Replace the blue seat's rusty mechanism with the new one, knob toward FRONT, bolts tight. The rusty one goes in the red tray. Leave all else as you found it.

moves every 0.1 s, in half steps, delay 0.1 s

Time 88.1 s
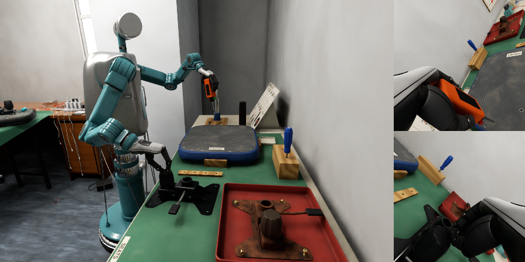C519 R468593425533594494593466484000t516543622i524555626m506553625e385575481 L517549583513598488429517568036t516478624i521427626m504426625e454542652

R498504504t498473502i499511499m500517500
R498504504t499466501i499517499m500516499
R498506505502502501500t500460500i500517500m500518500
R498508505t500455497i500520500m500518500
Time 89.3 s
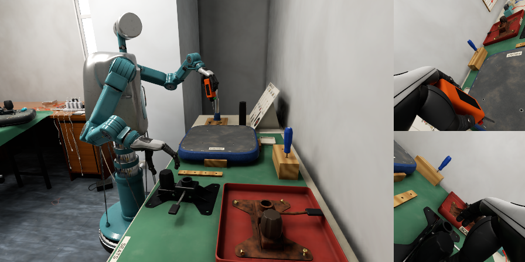C519 R469591428534594492591465480076t515501624i524592626m506592625e384576485 L517549583513598488429517569036t516478624i521427626m504426625e454542652

R500496504500502500500
R502498505500502500500
R502496505500502500500
R500496504
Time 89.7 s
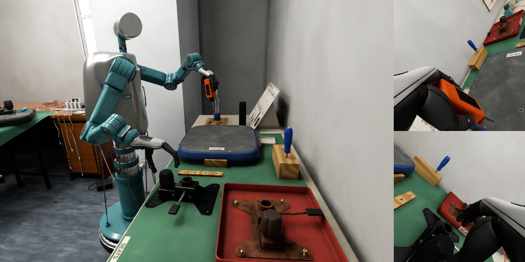C519 R469591429534594492591465478076t515501624i524592626m506592625e384576486 L517549583513598488429517569036t516478624i521427626m504426625e454542652

R500498504502502501500
hold
hold
hold
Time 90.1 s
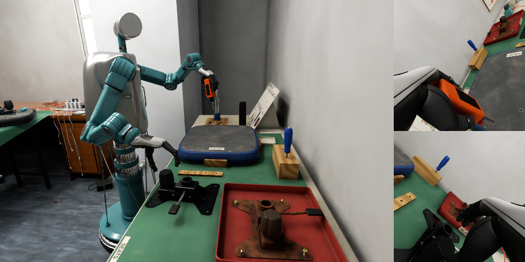C519 R469590430533594492591466477076t515501624i524592626m506592625e384576486 L517549583512598488429517569036t516478624i521427626m504426625e454542652

R498514499
R498530499
R500542500498502499500
R500546500
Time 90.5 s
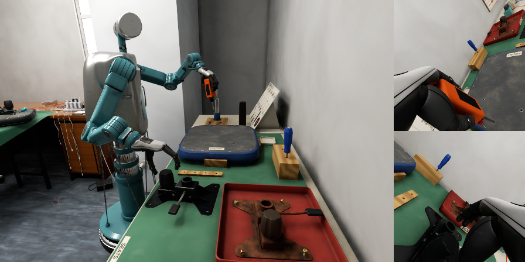C519 R469596430533594492591465477076t515501624i524592626m506592625e385577488 L517549583513598488429517569036t516478624i521427626m504426625e454542652

R500542500
R498536499
R498528499
R500522500
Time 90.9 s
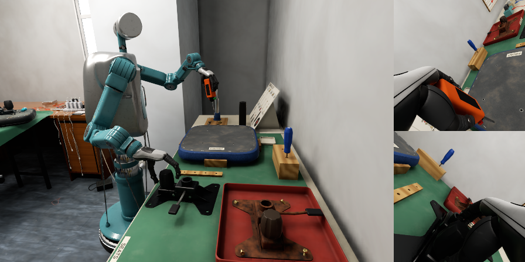C519 R469603430534594491591465477076t515501624i524592626m506592625e385578491 L517549583513598488429517569036t516478624i521427626m504426625e454542652

R500512500
R500504500
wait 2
Rt500505500i500496500m500495500
hold
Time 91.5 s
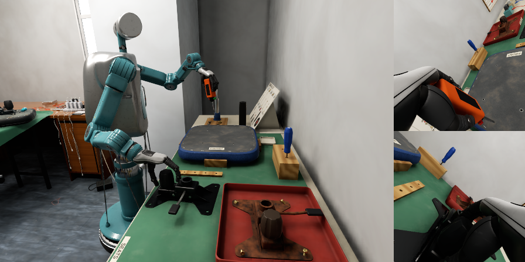C519 R469605430534594491591465477074t515502624i524591626m506591625e385579491 L517549583513598488429517569036t516478624i521427626m504426625e454542652

Rt500505500i500496500m500495500
Rt500505500i500496500m500495500
Rt500505500i500496500m500495500
Rt500504500i500496500m500495500
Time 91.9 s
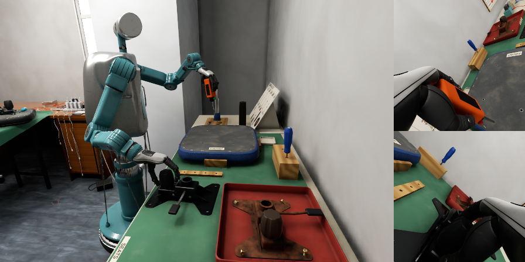C519 R469605430534594491591465477061t516509624i523586626m506584625e385579491 L517549583513598488429517569036t516478624i521427626m504426625e454542652

Rt500504500i500496500m500495500
Rt500499500i500495500m500495500
Ri500495500m500495500
Ri500495500m500495500
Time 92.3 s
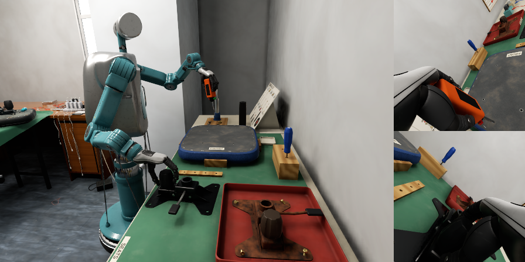C519 R469605430534594491591465477055t516509624i523579626m506578625e385579491 L517549583513598488429517569036t516478624i521427626m504426625e454542652

Ri500495500m500495500
Ri500495500m501500500
Ri500495500m500501500
Rt500511499i500495499m500494498
Rt501523497i499490498m499488497
Rt502532494i499485496m499484495
hold
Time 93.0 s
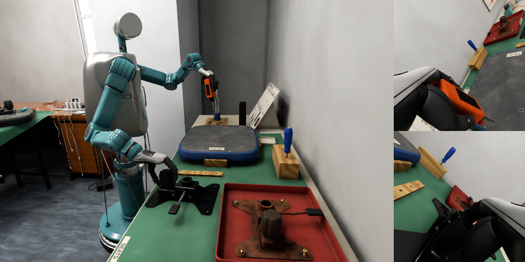C519 R469605430533594491591466477048t515512624i524575625m506575625e385579491 L517549583512598488429517569036t516478624i521427626m504426625e454542652

Rt502532493i498483496m500483495
Rt502531494
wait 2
R499494502
R499488502
R498482499
R498472499
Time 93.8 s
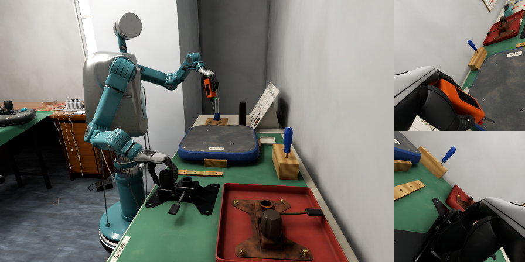C519 R469605430533594492591466477048t515511624i524574625m506574625e385578491 L518549582512598488429517569036t516478624i521427626m504426625e454542652

R500466500
R502466501
R499468502
R497478501e503502503
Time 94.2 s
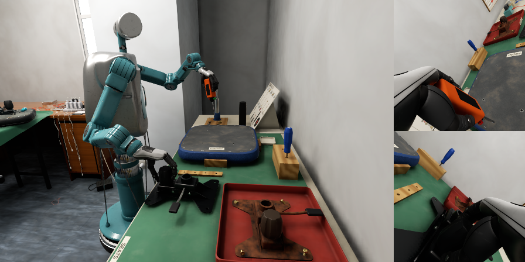C519 R469600430532594492591467477048t515511624i524574625m506574626e384577489 L518549582512598488429517569036t516478624i521427626m504426625e454542652

Re506504507
hold
R499490502
R497476501500500496500
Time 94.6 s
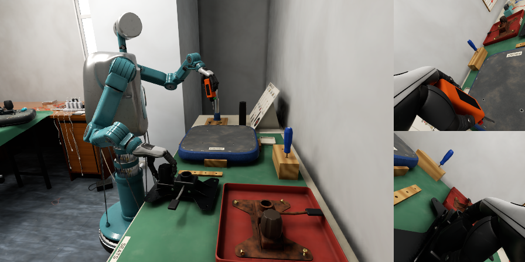C519 R469599430532594492591467476048t515511624i524574625m506574626e385578489 L518549582512598488429517569036t516478624i521427626m504426625e454542652

R497460501498500495500
R497444501498500495500
R499434502
R507420514500494496500
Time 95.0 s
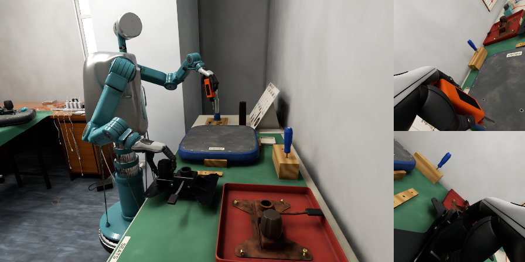C519 R469591430533594491591466476048t515511624i524574625m506574626e384576486 L518549582512598488429517569036t516478624i521427626m504426625e454542652

R514414528498486495500
R527434547497474497500
R538464563497466497500
R543484571500462496500
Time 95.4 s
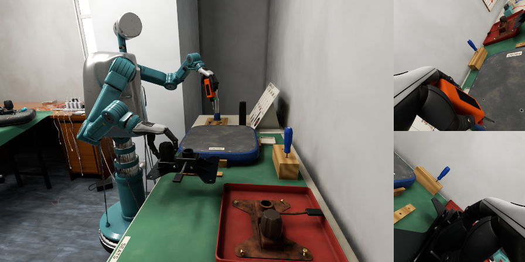C519 R473578437534594495593465489048t515511624i524574625m506574626e384573479 L517549582512598488429517569036t516478624i521427626m504426625e454542652

R543490571500460496500e524504484
R543492571498460495500
R543492571498460495500
R543492571500462496500
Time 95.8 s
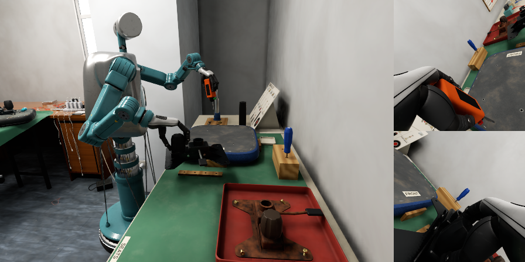C519 R484577454535594505591465520048t515511624i524574625m506574626e390573475 L518549582512598488429517569036t516478624i521427626m504426625e454542652

R544492570500462496500
R544492570500462496500
R545492572500460496500
R543492571500462496500
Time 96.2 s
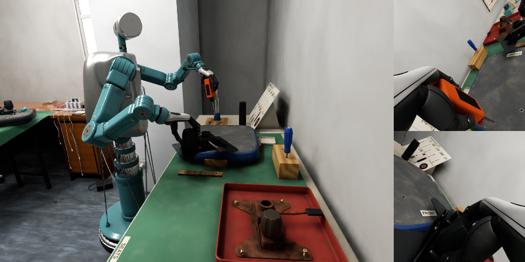C519 R492577468533594513584465542048t515511624i524574625m506574626e398572468 L518549582512598488429517569036t516478624i521427626m504426625e454542652

R543490571501462494500
R544490570501462494500
R546492570502460496500
R546492570502462496500e576494486
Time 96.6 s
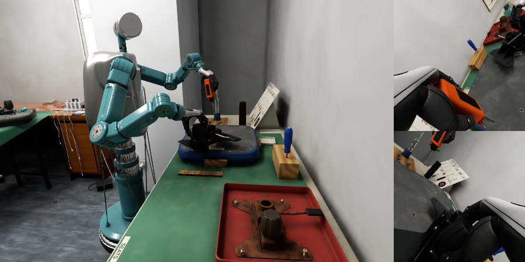C519 R502577483529593521568464564048t515511624i524574625m506574626e411571463 L518549582512598488429517569036t516478624i521427626m504426625e454542652

R544492570502462496500
R543490571502462496500
R543490571502462496500
R546490570502462496500
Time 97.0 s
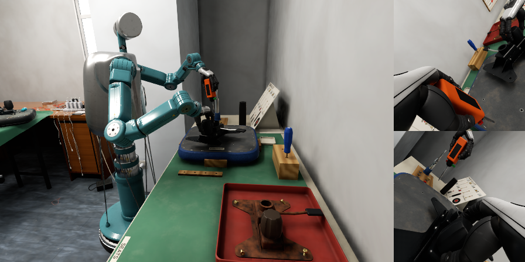C519 R511577499522594527547465581048t515511624i524574625m506574626e429568461 L518549582512598488429517568036t516478624i521427626m504426625e454542652

R546492570502462496500
R544496568502464496500
R539504561502468496500
R526516544503478497500
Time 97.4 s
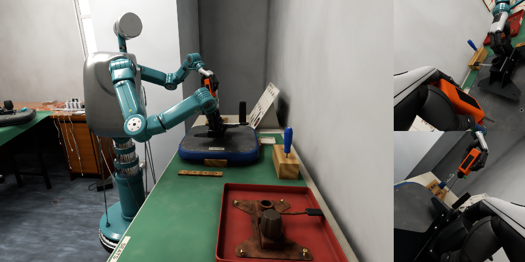C519 R521579515514594531521466592048t515511624i524574625m506574626e447564465 L518549583512598488429517568036t516478624i521427626m504426625e454542652

R514526524503488497500
R503526508503494497500
R499520502
R498508499505500498500
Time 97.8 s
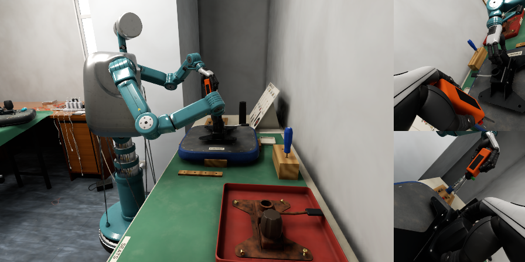C519 R523584518513594533515466593048t515511624i524574625m506574626e449566468 L518549582512598488429517569036t516478624i521427626m504426625e454542652

R498498499
R498492499504502500500
hold
R498492499504500500500
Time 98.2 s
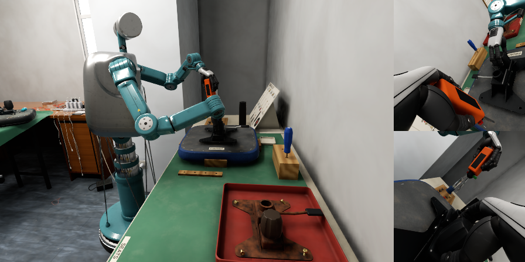C519 R523586518513593533516465592048t515511624i524574625m506574626e449566469 L518549582512598488429517569036t516478624i521427626m504426625e454542652

hold
hold
hold
hold
hold
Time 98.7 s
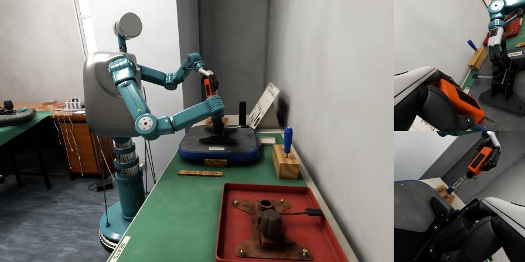C519 R523586518512593534516464592048t515511624i524574625m506574626e449566469 L518549582512598488429517569036t516478624i521427626m504426625e454542652

R497490501504500500500
hold
hold
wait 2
R501494498
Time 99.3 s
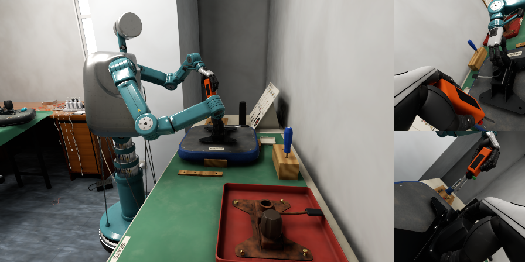C519 R523586518512593534516464592048t515511624i524574625m506574626e449566469 L518549582512598488429517569036t516478624i521427626m504426625e454542652

R501494498503502497500
R501496498
R498498499
R498498499
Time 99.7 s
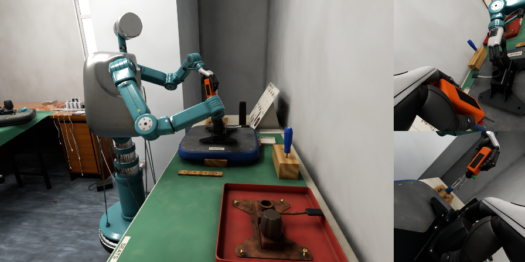C519 R523586518513593534516464592048t515511624i524574625m506574626e449567469 L518549582512598488429517569036t516478624i521427626m504426625e454542652

R498498499
R498498499 Lt502470490
R498500499
R498500499
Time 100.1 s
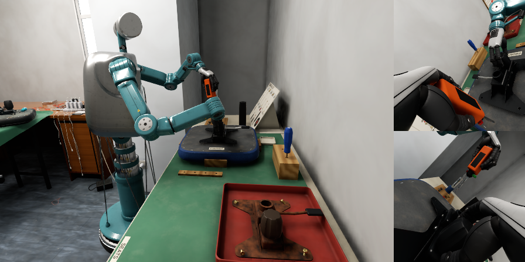C519 R523588518513593534516464592048t515511624i524574625m506574626e448567469 L518549582512598488429517569036t515478624i521427626m504426625e454542652

R498498499
R497498501
R497498501
R498498499
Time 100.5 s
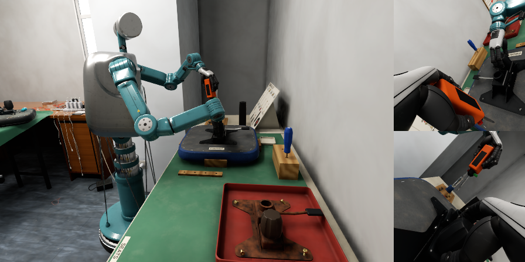C519 R523589518513593534516464592048t515511624i524574625m506574626e448568469 L518549582512598488429517569036t515478624i521427626m504426625e454542652

R498500499
R498502499
R498492499
hold
hold
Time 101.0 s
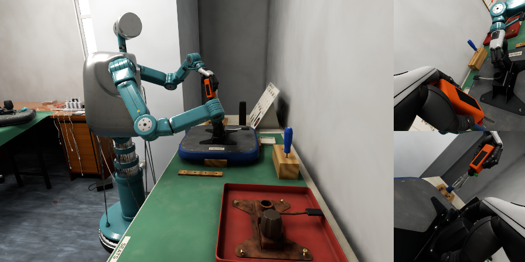C519 R523589518513593534516464592048t515511624i524574625m506574626e448567469 L518549583512598488429517568036t515478624i521427626m504426625e454542652

hold
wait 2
R500500500500500500500t501529495i498486498m500485495
Rt500514499i499494499m500493498
Rt500499500i500501500m500501500
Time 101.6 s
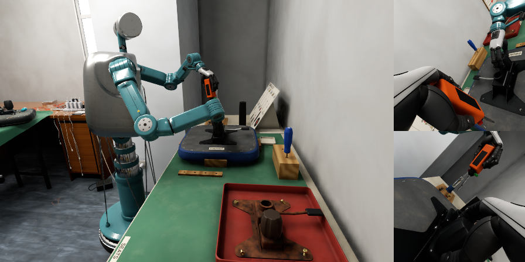C519 R523589518513593534516465592048t515511624i524574626m506574626e448567469 L517549582513598488429517569036t515478624i521427626m504426625e454542652

Rt500499500
Rt500499500i500502500m500502500
Rt500499500i500502500m500502500
Rt500497500i500504500m500504500
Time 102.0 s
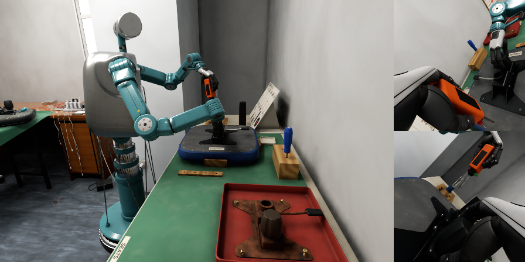C519 R523589518513593534516464592054t516508624i524577625m506577626e448567469 L517549583512598488429517569036t515478624i521427626m504426625e454542652

Rt500493500i500510500m500511500
Rt500492500i500513500m500513499
Rt500496500
Rt499500500 Lt504470490
